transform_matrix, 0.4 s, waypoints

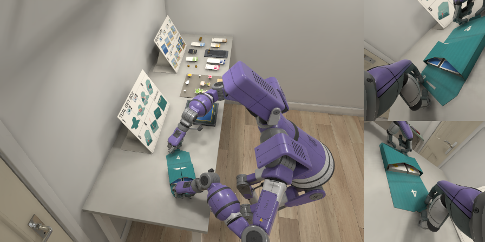R 543 -72 0, 15 2 -99, 60 79 11, 10, tips 17 29 106, 18 65 108, 6 43 74, -10 40 66. L 484 206 -2, 13 8 -99, -97 21 -11, 10, tips 17 -29 106, 17 -65 108, 7 -43 74, -10 -40 66. Base. Camera 398 848 1163, 8 -70 -71, -100 -7 -4
right matrix: -0.783 0.604 0.152 0.543 0.613 0.790 0.018 -0.072 -0.109 0.107 -0.988 0.000; gripper: 0.010; thumb: 0.017 0.029 0.106; index: 0.018 0.065 0.108; middle: 0.006 0.043 0.074; ring: -0.010 0.040 0.066
left matrix: -0.193 -0.972 0.132 0.484 -0.975 0.205 0.081 0.206 -0.106 -0.113 -0.988 -0.002; gripper: 0.010; thumb: 0.017 -0.029 0.106; index: 0.017 -0.065 0.108; middle: 0.007 -0.043 0.074; ring: -0.010 -0.040 0.066
base: 0.000 0.000 0.000

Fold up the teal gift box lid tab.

right matrix: -0.786 0.606 0.123 0.541 0.609 0.793 -0.014 -0.065 -0.106 0.064 -0.992 0.002; thumb: 0.018 0.029 0.106; index: 0.018 0.064 0.108
left matrix: -0.193 -0.972 0.132 0.485 -0.975 0.205 0.081 0.205 -0.106 -0.113 -0.988 -0.003; thumb: 0.018 -0.029 0.106
